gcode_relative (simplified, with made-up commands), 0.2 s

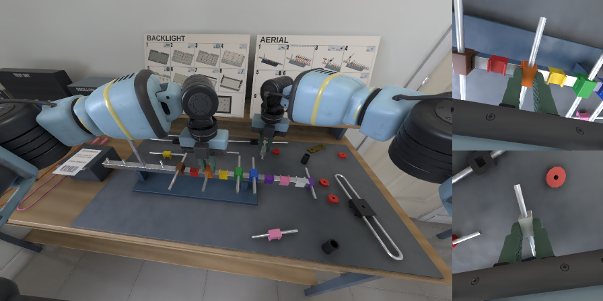R 646 -89 68, 0 1 -100, -17 -98 -1, 17. L 496 89 104, 0 -1 -100, -2 -100 1, 17. Base. Camera 210 8 432, 74 7 -67, 10 -99 0

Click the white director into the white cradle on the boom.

T1 G91 G1 X-8.9 Y-4.7 Z23.1 A-0.2 B-0.7 C0.5 S0.0
T2 G91 G1 X0.0 Y0.0 Z0.0 A0.0 B0.0 C0.0 S28.8
